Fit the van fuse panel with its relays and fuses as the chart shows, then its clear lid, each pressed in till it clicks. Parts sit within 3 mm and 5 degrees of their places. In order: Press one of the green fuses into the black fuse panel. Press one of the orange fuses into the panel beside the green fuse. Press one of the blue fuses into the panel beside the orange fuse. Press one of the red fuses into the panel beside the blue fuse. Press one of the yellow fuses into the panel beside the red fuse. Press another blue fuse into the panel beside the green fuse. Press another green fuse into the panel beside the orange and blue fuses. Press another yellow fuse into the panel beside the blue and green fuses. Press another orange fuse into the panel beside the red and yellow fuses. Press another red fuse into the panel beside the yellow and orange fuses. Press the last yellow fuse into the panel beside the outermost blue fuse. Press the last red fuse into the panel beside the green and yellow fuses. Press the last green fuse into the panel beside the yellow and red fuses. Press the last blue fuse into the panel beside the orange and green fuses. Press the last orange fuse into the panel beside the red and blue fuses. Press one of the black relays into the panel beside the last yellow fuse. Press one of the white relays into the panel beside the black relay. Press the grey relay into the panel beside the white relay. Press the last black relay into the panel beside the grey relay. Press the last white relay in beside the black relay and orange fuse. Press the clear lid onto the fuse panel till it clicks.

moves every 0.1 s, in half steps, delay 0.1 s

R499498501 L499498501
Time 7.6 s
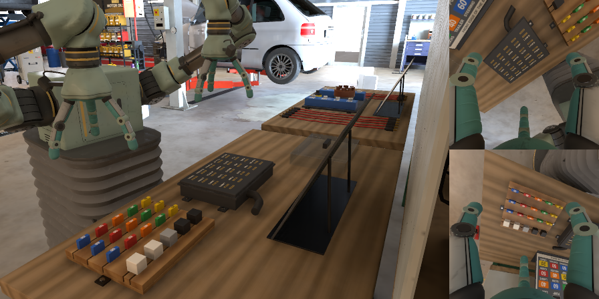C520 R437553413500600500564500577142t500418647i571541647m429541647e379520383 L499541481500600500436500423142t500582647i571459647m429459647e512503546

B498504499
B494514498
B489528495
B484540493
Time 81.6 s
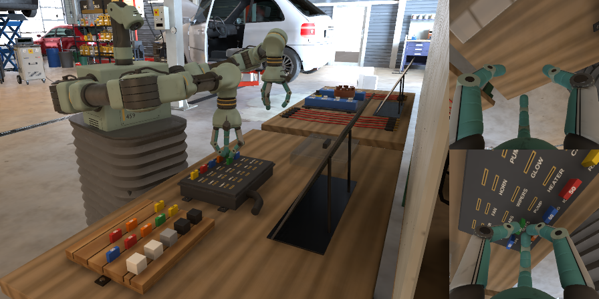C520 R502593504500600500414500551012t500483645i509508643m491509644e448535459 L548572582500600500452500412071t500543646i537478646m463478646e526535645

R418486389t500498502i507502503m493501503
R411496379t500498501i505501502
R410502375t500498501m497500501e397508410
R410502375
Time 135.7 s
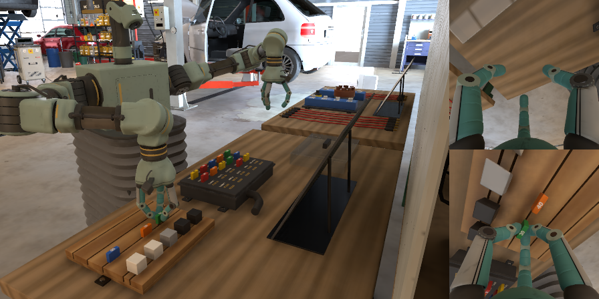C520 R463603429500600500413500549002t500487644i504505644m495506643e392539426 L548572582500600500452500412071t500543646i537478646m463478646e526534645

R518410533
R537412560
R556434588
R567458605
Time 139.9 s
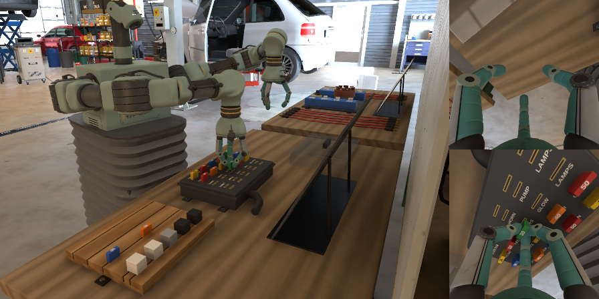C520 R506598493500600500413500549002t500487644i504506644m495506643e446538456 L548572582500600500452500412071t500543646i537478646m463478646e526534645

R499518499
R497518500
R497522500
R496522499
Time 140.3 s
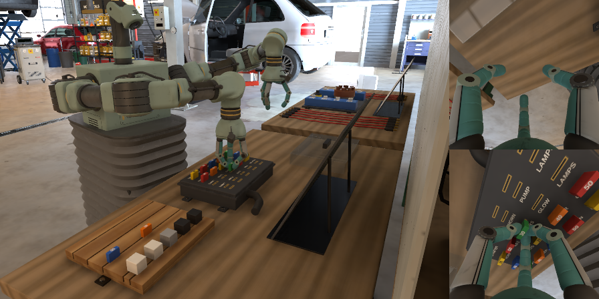C520 R506600493501600500413501549002t500488644i504506644m495506643e446539456 L548572582500600500452500412071t500543646i537478646m463478646e526534645

hold
hold
hold
R496506499t500519489i478485481m522486482
R496498499t500501500i499500500m501500500
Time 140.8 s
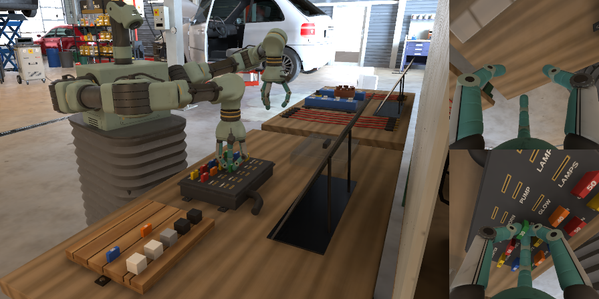C520 R506601493501600500413501549003t500487644i505506644m495506643e446539456 L548572582500600500452500412071t500543646i537478646m463478646e526534645

Rt500499500i501501500m499501500
R497498500t500498500i502501500m498501500
R497496500t500497499i502500499m498500499
R497492500
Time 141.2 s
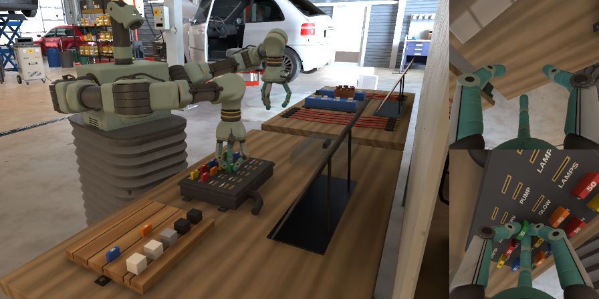C520 R506601493500600500413500549009t500484645i507508645m492508644e446539456 L548572582500600500452500412071t500543646i537478646m463478646e526534645

R497480500
R496466499t500501500e500488503
R487450484t500503500
R476442465t500502500
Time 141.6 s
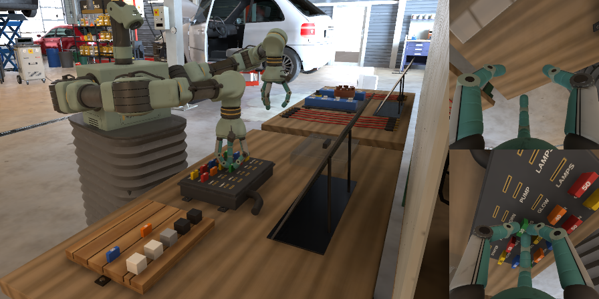C520 R506597493500600500413500549010t500484644i508508644m492508643e446537456 L548572582500600500452500412071t500543646i537478646m463478646e526534645

R455450432t500500501i505502501m496502501
R437466405t500497502i507502502m494502502
R424484384t500496502i507502502m493502503
R417494374i505501501m495501502
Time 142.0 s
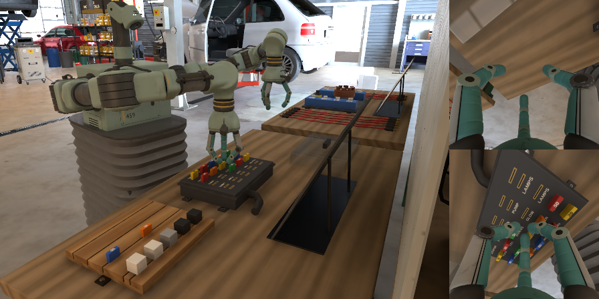C520 R498591481501600500413500549018t500483646i514509646m486509645e436533447 L548572582500600500452500412071t500543646i537478646m463478646e526534645

R416500370t500498501i503501501
R416502370m498500500
R416502370t500499500
R416502370i501500500m499500500
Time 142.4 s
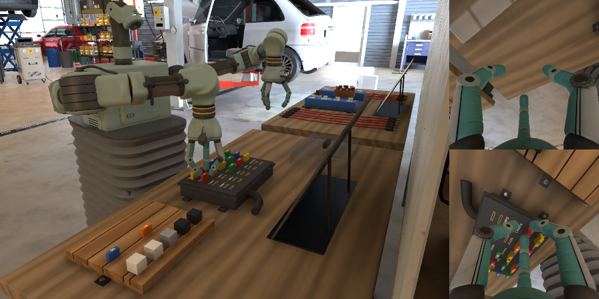C520 R486591461500600500413500549023t500481647i516510647m483510646e419533436 L548572582500600500452500412071t500543646i537478646m463478646e526534645

R414502368
R414500368
R414502368
R416502370
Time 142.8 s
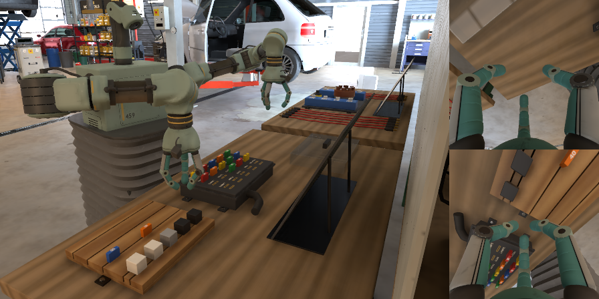C520 R473592440500600500413500549023t500480646i517510646m483510646e403533429 L548572582500600500452500412071t500543646i537478646m463478646e526535645

R416502370
R416502370
R414502368
R416502370
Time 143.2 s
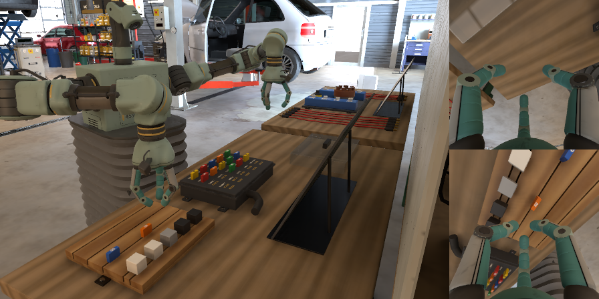C520 R460592420500600501413500549024t500480646i517510646m483510646e390533426 L548572582500600500452500412071t500543646i537478646m463478646e526535645

R418504375
R426508385
R437518402
R449526423
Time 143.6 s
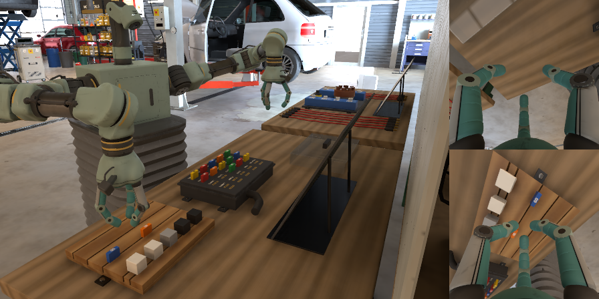C520 R449594402500600501413500549024t500480646i517510646m483510646e382534425 L548572582500600500452500412071t500543646i537478646m463478646e526535645

R465530450
R480530472
hold
hold
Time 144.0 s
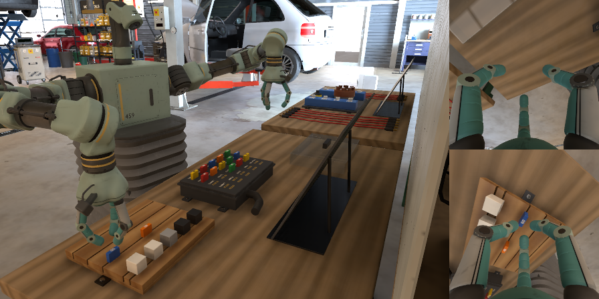C520 R445599396500600501413500549024t500480646i517510646m483510646e380537425 L548572582500600500452500412071t500543646i537478646m463478646e526535645

R497502500
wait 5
R500498503
hold
R500498503500498500500
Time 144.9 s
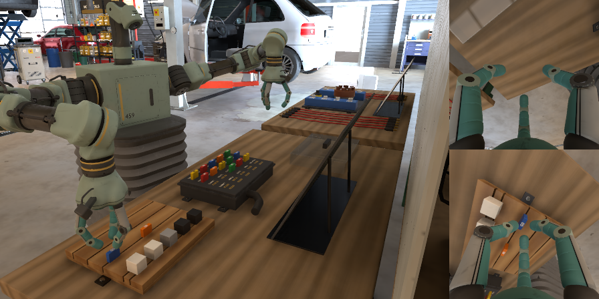C520 R444599396500600500413500549024t500480646i517510646m483510646e380537425 L548572582500600500452500412071t500543646i537478646m463478646e526535645

hold
hold
hold
R496512501
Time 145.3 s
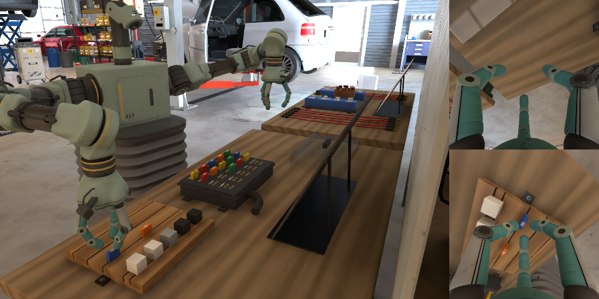C520 R445599396500600500412500548024t500480646i517510646m483510646e380537425 L548572582500600500452500412071t500543646i537478646m463478646e526535645

R496524501
R496534501
R496534501t500504500i497498500m503498500
R499526501i496497500
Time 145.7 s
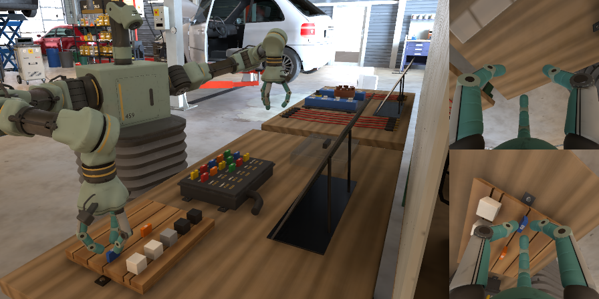C520 R444604396500600500412500548022t500481646i517510647m484510646e380539425 L548572582500600500452500412071t500543646i537478646m463478646e526535645

R499518501t500504500m503498500
R499510501t500504500i496498500m504498500
Rt500505500i496498500
Rt500499500i500500499m504498500
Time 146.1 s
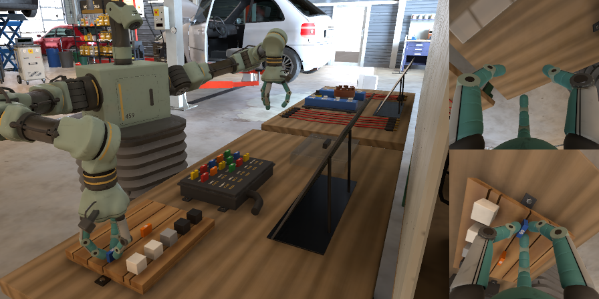C520 R445606396500600500412500548014t500485647i512508647m487508647e380541424 L548572582500600500452500412071t500543646i537478646m463478646e526535645

Ri501500500m504497500
Rm504497500
Rt500502499i499499499m501499499
Rt500518491i480488487m518489487
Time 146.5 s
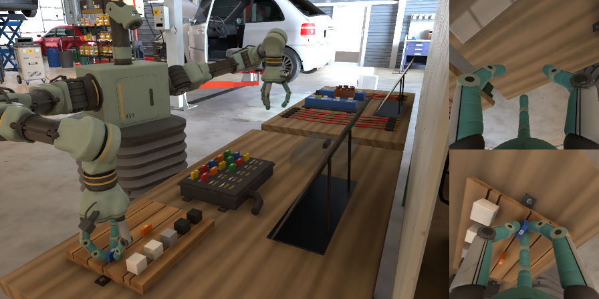C520 R445606396500600500412500548013t500484647i513508647m491506647e380541424 L548572582500600500452500412071t500543646i537478646m463478646e526535645

R497496500t500532479i465480469m533480468
R497484500t500538469i462476457m538476454
R499468501t500537471
R499442504t500535472i465477459m535476456
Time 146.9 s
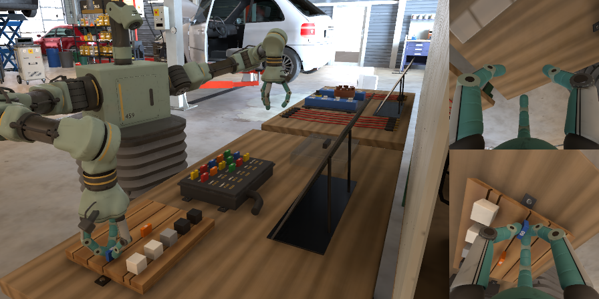C520 R444605396500600500412500548003t500488645i505506643m496506644e380540425 L548572582500600500452500412071t500543646i537478646m463478646e526535645

R503418511
R520410537
R538412564
R556436594
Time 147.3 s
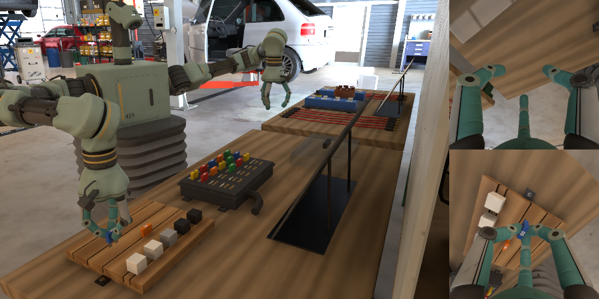C520 R447593400500600500412500548003t500488645i505506643m496506644e381534425 L548572582500600500452500412071t500543646i537478646m463478646e526535645

R569458612
R573480622
R576488625
R576494628
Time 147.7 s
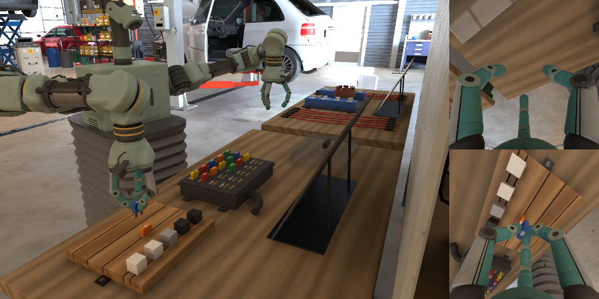C520 R458588417500600500412500548003t500488645i505506643m496506644e388530427 L548572582500600500452500412071t500543646i537478646m463478646e526535645

R576496628
R577496629
R576496628
R576496628
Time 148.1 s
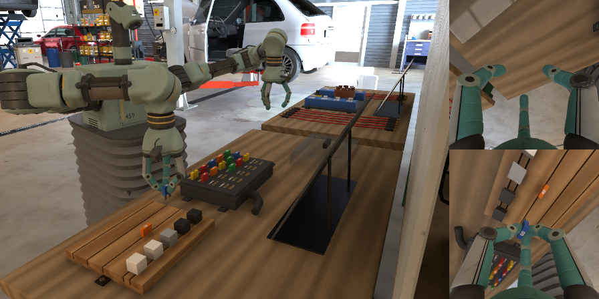C520 R471588436500600500412500548003t500488645i505506643m496506644e401530429 L548572582500600500452500412071t500543646i537478646m463478646e526535645

R576496628
R576496628
R576496628
R576494628e610508557
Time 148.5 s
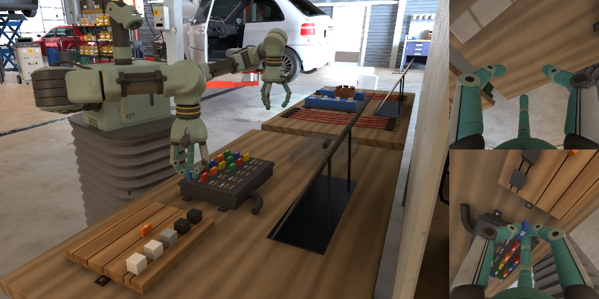C520 R483587456500600500412500548003t500488645i505506643m496506644e416530435 L548572582500600500452500412071t500543646i537478646m463478646e526535645

R574496626
R572500620
R566508609
R552522586
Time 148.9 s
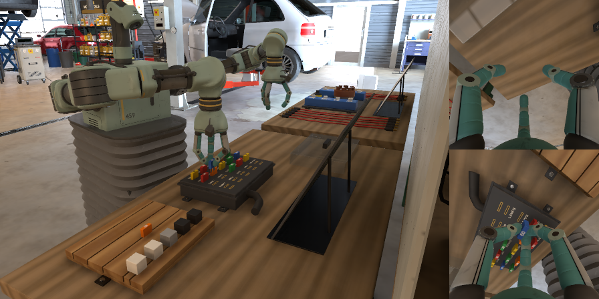C520 R495588474500600500412500548003t500488645i505506643m496506644e432531444 L548572582500600500452500412071t500543646i537478646m463478646e526534645

R537536562
R518540535
R507536518
R500524506
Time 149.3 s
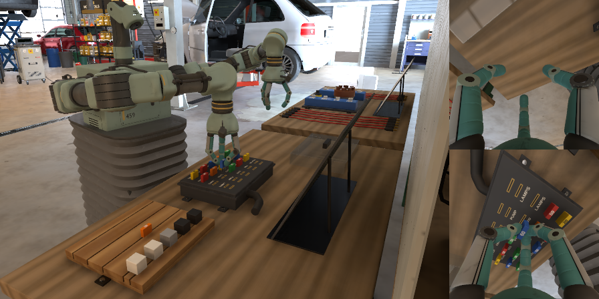C520 R500593482500600500412500548003t500488645i505506643m496506644e438535449 L548572582500600500452500412071t500543646i537478646m463478646e526534645

hold
hold
hold
hold
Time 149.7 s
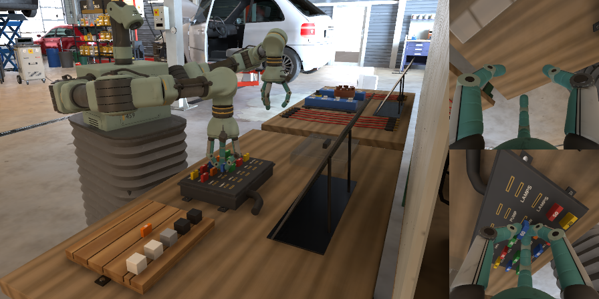C520 R501595482500600500412500548003t500488645i505506643m496506644e438536449 L548572582500600500452500412071t500543646i537478646m463478646e526534645

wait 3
R496496499
hold
hold
R496498499500504500500
R494502500500506500500
R494506500500508500500
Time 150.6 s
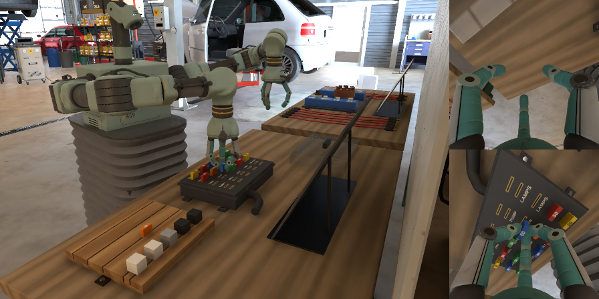C520 R500595482500600500413500549003t500488645i505506643m496506644e438536448 L548572582500600500452500412071t500543646i537478646m463478646e526534645

R496510501
R497510500
R497512500
R497512500
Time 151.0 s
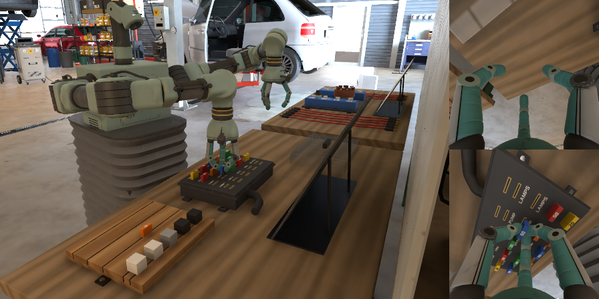C520 R500597482500600500414500551003t500488645i505506643m496506644e438537448 L548572582500600500452500412071t500543646i537478646m463478646e526534645

R497512500
R496512499
R496514499
R496518499
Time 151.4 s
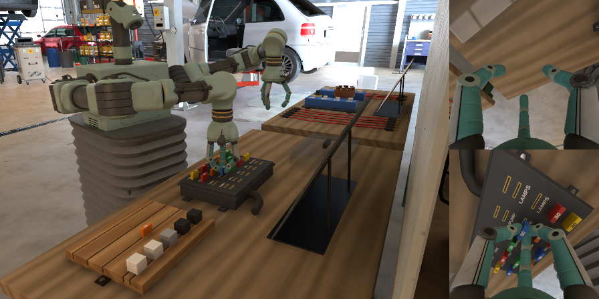C520 R500598482500600500414500551003t500488644i505507643m496507643e438538448 L548572582500600500452500412071t500543646i537478646m463478646e526534645

R496518499
R496518499t500534473
R496520499
R497522497
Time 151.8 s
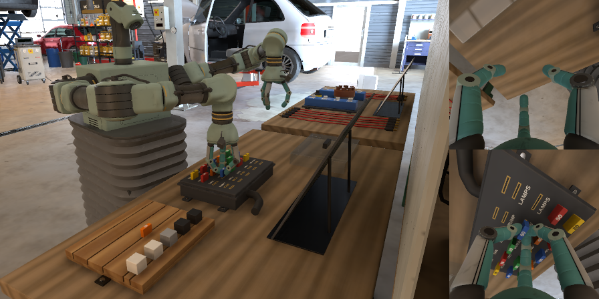C520 R500600482500600500414500551003t500489644i505507643m496507643e438539448 L548572582500600500452500412071t500543646i537478646m463478646e526534645

hold
hold
Rm535475457
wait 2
R494504497t500519489i479486483m521485482
R494498497t500499500i499500500m501500500
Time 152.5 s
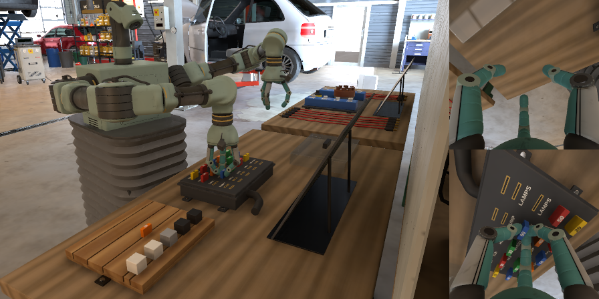C520 R500601482500600500414500551003t500489644i505507643m496507643e438540448 L548572582500600500452500412071t500543646i537478646m463478646e526534645

Rt500499500i501501500m499501500
R496498499t500498500i502501500m499501500
R496496499t500498499i502501499m499501499
R497492500m499500499
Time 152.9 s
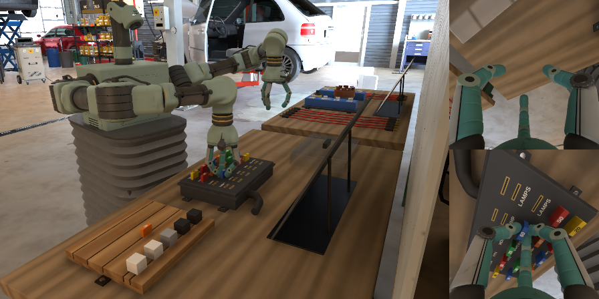C520 R500601482500600500414500551009t500485645i508509644m493509644e438540448 L548572582500600500452500412071t500543646i537478646m463478646e526534645

R497480500
R496466499
R487450487t500501500
R475442469
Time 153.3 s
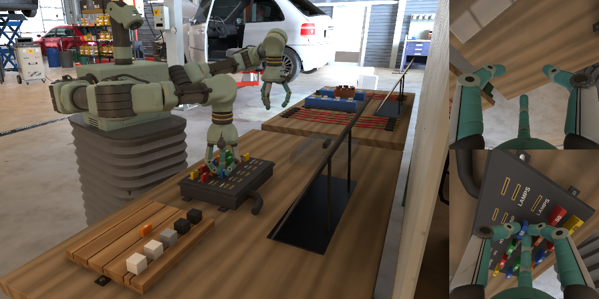C520 R500598482500600500414500551011t500484644i509509643m493509644e438537448 L548572582500600500452500412071t500543646i537478646m463478646e526534645

R455450438t500499501i503500501m495501501
R435466409500498500500t500497502i506501503m493501502
R421484387t500496502i507501503m492501502
R414496377500498500500
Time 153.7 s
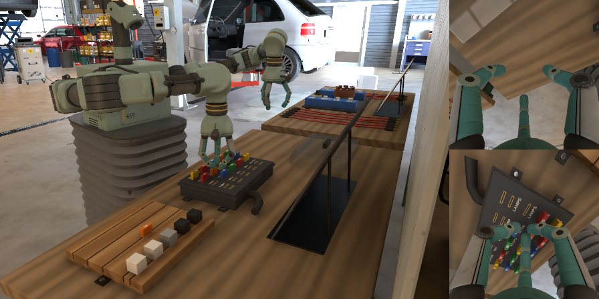C520 R494591472500600500414500551016t500483645i512509645m488510645e427533441 L548572582500600500452500412071t500543646i537478646m463478646e526534645

R413502375t500498501i503500501m497500501
R413504375500498500500i502500501m498500501
R413504375
R413502375
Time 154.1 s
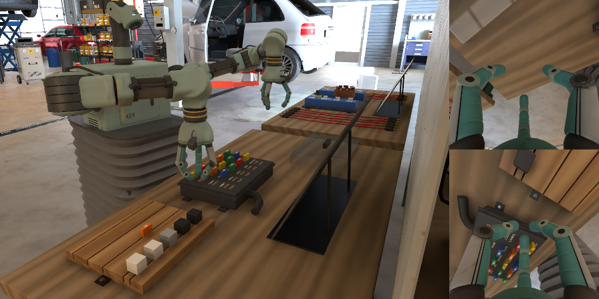C520 R481592453500600500413500550023t500480646i516510646m483510646e411533432 L548572582500600500452500412071t500543646i537478646m463478646e526534645

R411504374499498501500
R413504375
R416506381
R424510389
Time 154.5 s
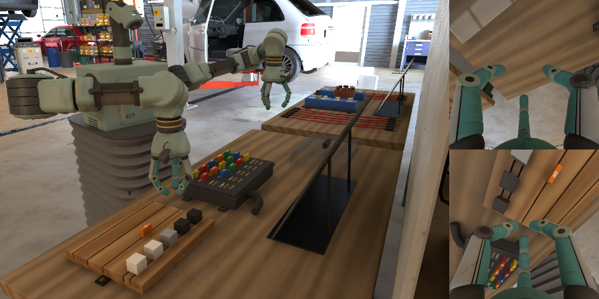C520 R468592434500600500413500549023t500480647i517510646m483510646e395533427 L548572582500600500452500412071t500543646i537478646m463478646e526535645

R434518408500498500500
R447526426
R463532452
R479530473
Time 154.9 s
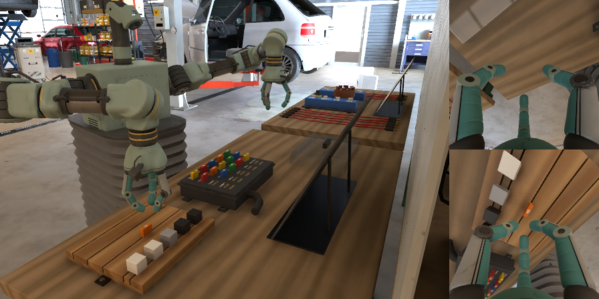C520 R458596420500600500413500549023t500480647i517510646m483510646e387535426 L548572582500600500452500412071t500543646i537478646m463478646e526535645

R492520489
hold
R497504500
hold
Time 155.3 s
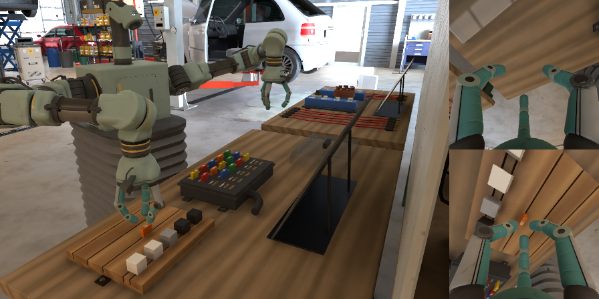C520 R456599418500600500413500549023t500480647i517510646m483510646e386536425 L548572582500600500452500412071t500543646i537478646m463478646e526535645

hold
R497498500
R497500500
R500512500
R500526500
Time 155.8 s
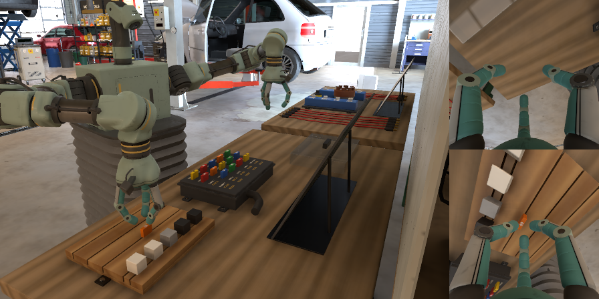C520 R456599418500600500413500549023t500480647i517510646m483510646e386537425 L548572582500600500452500412071t500543646i537478646m463478646e526535645

R500534500
R499534501t500504500i497498500m503498500
R499526501t500505500i496498500m504498500
R499518501t500505500i496498500m504498500
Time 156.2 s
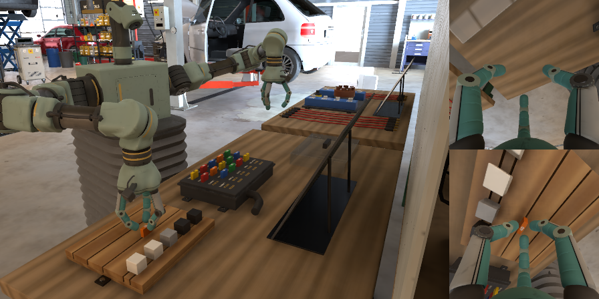C520 R456604417500600500413500549020t500482647i516509647m484509647e386540425 L548572582500600500452500412071t500543646i537478646m463478646e526535645

R497510500499500499500t500505500i496497500m504498500
Rt500500499i496497500m504497500
Rt500499500i496497500m499500500
Ri495496500m499500500
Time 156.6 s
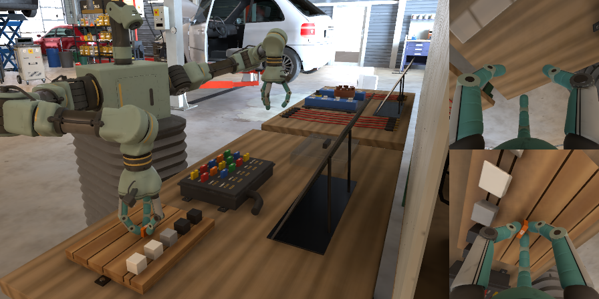C520 R457606418500600500413500549013t500485647i512507647m488507647e386541425 L548572582500600500452500412071t500543646i537478646m463478646e526535645

Rt500509496i491494494m510494494
R499498501t500525485i474484478m529483478
Rt500536473i463477459m539477460
R499494501t500539469i463476455m537476456
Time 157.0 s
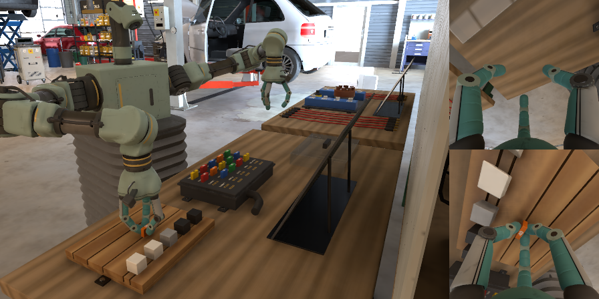C520 R456607417500600500413500549003t500486646i505505644m495506644e386541425 L548572582500600500452500412071t500543646i537478646m463478646e526535645

R499484501t500537471
R497468500t500536472
R497444503
R503422508
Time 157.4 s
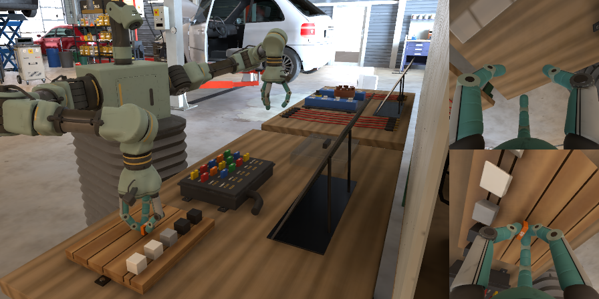C520 R457604417500600499413501548002t500488645i505506644m495506643e386539425 L548572582500600500452500412071t500543646i537478646m463478646e526535645

R518410533
R538412558
R556434585m535476457
R569456604
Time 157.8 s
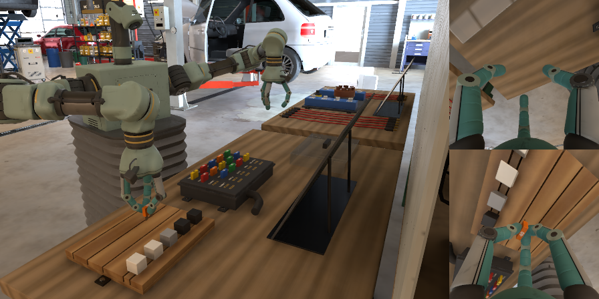C520 R460592422501600499413501549002t500488645i505506644m496506643e390532427 L548572582500600500452500412071t500543646i537478646m463478646e526535645

R574478615
R579488619
R577492621e600506530
R579494619
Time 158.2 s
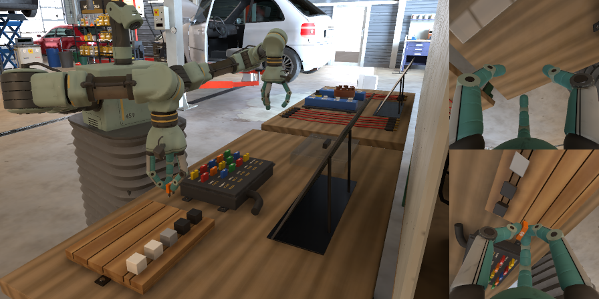C520 R472588439500600499413500549002t500488645i505506644m496506643e404530430 L548572582500600500452500412071t500543646i537478646m463478646e526535645

R577494621
R577496618
R575500612
R567506602
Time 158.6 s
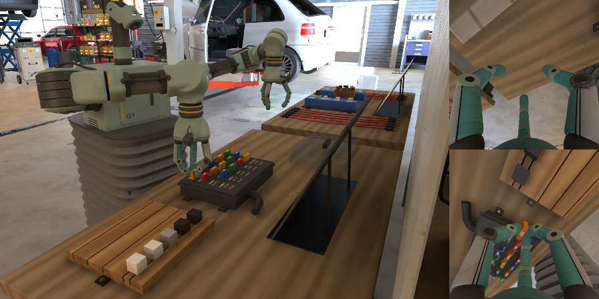C520 R485587457500600499413500549002t500488645i505506644m496506643e420530437 L548572582500600500452500412071t500543646i537478646m463478646e526535645

R552522581
R537536560
R520540534
R508536517
